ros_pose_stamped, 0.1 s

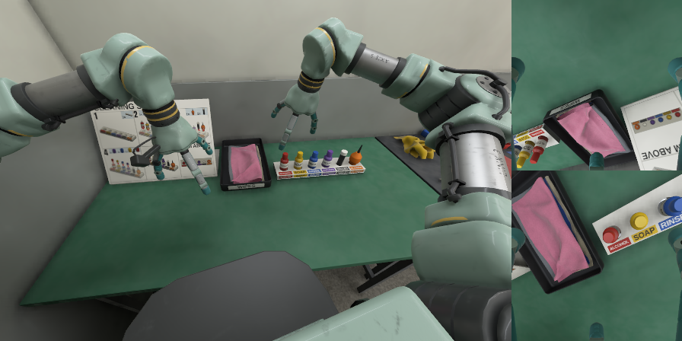R 548 -280 221, 27 7 -96, -90 -34 -27, 142, tips 0 -82 146, 71 41 147, -71 41 146. L 465 38 200, 3 -9 -100, 17 98 -9, 142, tips 0 82 146, 71 -41 147, -71 -41 147. Base. Head -17 43. Camera 105 -26 506, 70 -22 -69, -30 -96 0
right_pose: {position: {x: 0.5479, y: -0.2799, z: 0.2211}, orientation: {x: -0.812, y: 0.567, z: -0.090, w: 0.106}}
right_gripper: {position: 0.1421}
right_thumb: {thumb_x: 0.0000, thumb_y: -0.0822, thumb_z: 0.1464}
right_index: {index_x: 0.0713, index_y: 0.0410, index_z: 0.1469}
right_middle: {middle_x: -0.0707, middle_y: 0.0406, middle_z: 0.1462}
left_pose: {position: {x: 0.4654, y: 0.0376, z: 0.1998}, orientation: {x: 0.083, y: 0.995, z: -0.045, w: 0.020}}
left_gripper: {position: 0.1421}
left_thumb: {thumb_x: 0.0000, thumb_y: 0.0819, thumb_z: 0.1464}
left_index: {index_x: 0.0714, index_y: -0.0413, index_z: 0.1465}
left_middle: {middle_x: -0.0713, middle_y: -0.0411, middle_z: 0.1466}
base: {forward: 0.0000, left: 0.0000, turn_left: 0.000}
head: {pan: -0.300, tilt: 0.750}

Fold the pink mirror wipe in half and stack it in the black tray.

right_pose: {position: {x: 0.5236, y: -0.2983, z: 0.2229}, orientation: {x: -0.802, y: 0.585, z: -0.075, w: 0.094}}
right_thumb: {thumb_x: 0.0000, thumb_y: -0.0826, thumb_z: 0.1464}
right_index: {index_x: 0.0719, index_y: 0.0413, index_z: 0.1468}
right_middle: {middle_x: -0.0708, middle_y: 0.0406, middle_z: 0.1462}
left_pose: {position: {x: 0.4596, y: 0.0542, z: 0.2046}, orientation: {x: 0.105, y: 0.994, z: -0.037, w: 0.020}}
left_thumb: {thumb_x: 0.0000, thumb_y: 0.0824, thumb_z: 0.1463}
left_index: {index_x: 0.0723, index_y: -0.0418, index_z: 0.1470}
left_middle: {middle_x: -0.0721, middle_y: -0.0409, middle_z: 0.1471}
base: {forward: 0.0000, left: -0.0001, turn_left: 0.000}
head: {pan: -0.302, tilt: 0.750}
